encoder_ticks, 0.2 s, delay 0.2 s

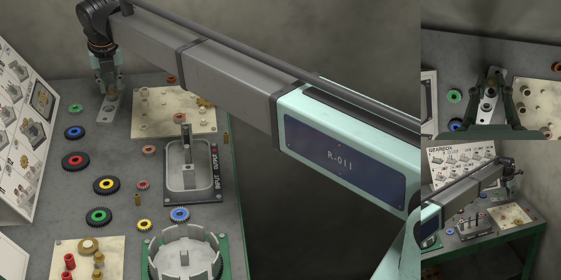R joints 17 84 226 220 -7 -71 28, 952 -305 31, 18 -17 -97, -69 -73 0, 22. Torso joints 715. Base. Camera -43 654 934, 47 -63 -62, -83 -56 -5
2243,3004,226,220,1971,1238,2363,22,715,0,0,2048

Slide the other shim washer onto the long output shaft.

2243,3035,219,213,1974,1207,2360,21,715,0,0,2048
